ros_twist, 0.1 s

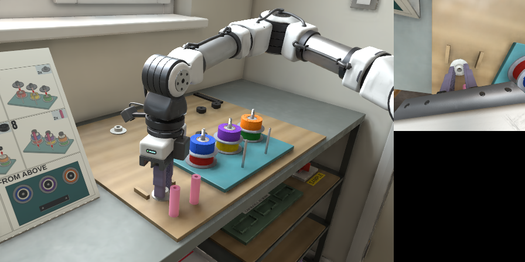R 585 293 27, 0 0 -100, 40 -91 0, 21. Base. Camera 185 676 404, 59 -70 -41, -74 -67 7

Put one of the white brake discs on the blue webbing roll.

twist: {linear: {x: 0.000, y: 0.000, z: 0.000}, angular: {x: 0.00, y: 0.00, z: 0.00}}
gripper: {position: 0.012}
cmd_vel: {linear: {x: 0.000, y: 0.000}, angular: {z: 0.00}}
